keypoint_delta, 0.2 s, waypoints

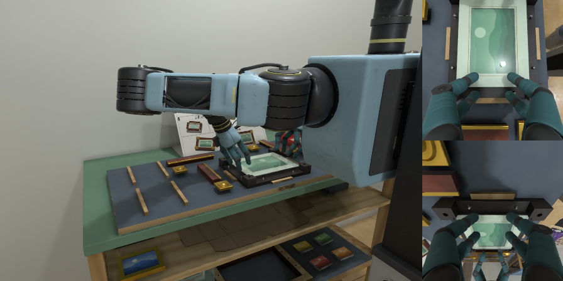R 268 343 921, -37 91 -18, 43 0 -90, 45, tips 18 -31 131, 19 30 131, -19 30 131, -19 -30 131. L 86 347 841, 38 91 16, 40 -1 -92, 46, tips 19 31 131, 19 -31 131, -19 -31 131, -19 31 131. Base. Camera 416, -1 31 95, 100 2 0

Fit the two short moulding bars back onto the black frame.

R536476513507503484522507507t500504499i500494499m500494499r500506499 L491476505485505492506502486t500497500i500505500m500505500r500495500 B500500500
